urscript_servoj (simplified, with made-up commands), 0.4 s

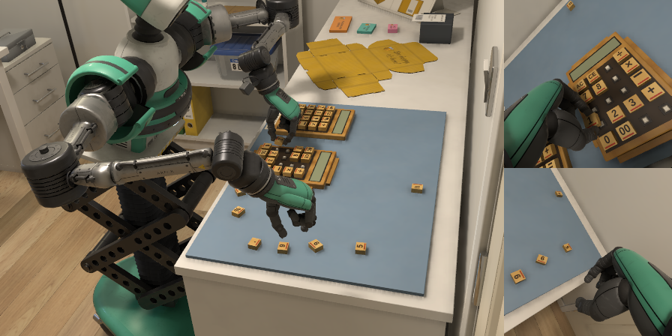R joints 116 82 -93 94 107 -64 -24, 550 -396 151, 1 0 -100, 83 55 1, 15, tips 14 26 125, 15 68 125, 7 44 74, -10 40 66, -21 39 59. L joints 106 44 -93 135 66 -89 92, 387 57 63, -23 0 -97, -97 1 23, 7, tips 15 -32 124, 15 -62 125, 7 -45 62, -10 -42 56, -22 -42 51. Torso joints 155. Base. Camera 803 -1206 844, -31 78 -55, 95 31 -9
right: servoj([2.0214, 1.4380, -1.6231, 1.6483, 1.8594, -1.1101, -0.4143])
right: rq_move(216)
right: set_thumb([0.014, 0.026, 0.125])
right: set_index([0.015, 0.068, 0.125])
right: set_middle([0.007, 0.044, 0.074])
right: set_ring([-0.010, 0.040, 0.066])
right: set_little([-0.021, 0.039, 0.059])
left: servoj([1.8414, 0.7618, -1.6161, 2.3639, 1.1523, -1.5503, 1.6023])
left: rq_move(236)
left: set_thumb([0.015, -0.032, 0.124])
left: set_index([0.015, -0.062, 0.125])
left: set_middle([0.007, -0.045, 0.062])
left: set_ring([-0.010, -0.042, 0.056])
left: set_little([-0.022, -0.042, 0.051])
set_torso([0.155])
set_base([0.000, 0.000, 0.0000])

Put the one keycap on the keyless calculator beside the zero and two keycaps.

right: set_thumb([0.015, 0.027, 0.125])
right: set_index([0.015, 0.068, 0.126])
right: set_middle([0.006, 0.044, 0.074])
right: set_ring([-0.010, 0.040, 0.065])
right: set_little([-0.021, 0.039, 0.060])
left: servoj([1.8235, 0.7452, -1.6278, 2.3665, 1.1353, -1.5535, 1.6319])
left: rq_move(255)
left: set_thumb([0.016, -0.047, 0.119])
left: set_index([0.018, -0.048, 0.120])
left: set_ring([-0.010, -0.042, 0.057])
left: set_little([-0.022, -0.042, 0.050])
set_base([0.000, 0.000, 0.0001])
